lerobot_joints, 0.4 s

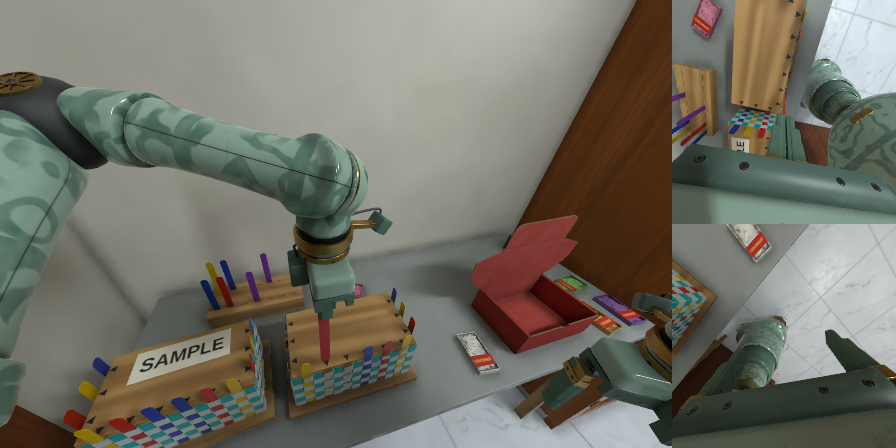R joints 114 68 -108 131 -118 103 -150, 356 -282 1037, 0 0 -100, 0 -100 0, 110. L joints 126 33 -104 125 141 -95 58, 346 106 1113, 0 1 -100, -85 -53 0, 0. Torso joints 354. Base. Camera 145 26 1410, 80 25 -55, 30 -95 0
{"right_j1.pos": 114.2, "right_j2.pos": 68.2, "right_j3.pos": -107.7, "right_j4.pos": 131.4, "right_j5.pos": -117.5, "right_j6.pos": 102.7, "right_j7.pos": -150.1, "right_grip.pos": 100, "left_j1.pos": 126.2, "left_j2.pos": 32.8, "left_j3.pos": -103.8, "left_j4.pos": 124.8, "left_j5.pos": 141.4, "left_j6.pos": -95.2, "left_j7.pos": 57.6, "left_grip.pos": 0, "t1.pos": 353.6, "forward.pos": 0.0, "left.pos": 0.0, "turn_left.pos": 0.0}

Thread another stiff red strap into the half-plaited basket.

{"right_j1.pos": 114.2, "right_j2.pos": 68.2, "right_j3.pos": -107.7, "right_j4.pos": 131.3, "right_j5.pos": -117.5, "right_j6.pos": 102.6, "right_j7.pos": -150.1, "right_grip.pos": 100, "left_j1.pos": 123.3, "left_j2.pos": 32.2, "left_j3.pos": -104.5, "left_j4.pos": 126.0, "left_j5.pos": 137.0, "left_j6.pos": -92.7, "left_j7.pos": 58.5, "left_grip.pos": 0, "t1.pos": 353.6, "forward.pos": 0.0, "left.pos": 0.0, "turn_left.pos": 0.0}
